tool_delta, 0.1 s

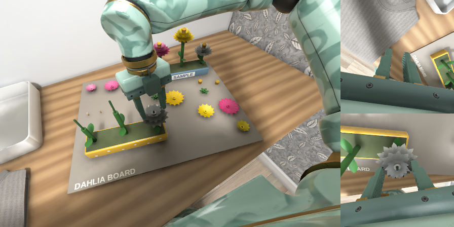R -47 304 237, 10 99 -14, 84 0 55, 52. L -415 195 18, 0 100 0, 48 0 88, 21. Base. Head -24 54. Camera 1226, 0 81 59, 100 0 0

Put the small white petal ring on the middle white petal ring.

R499500499500500500506 L500500500 B500500500 E501500
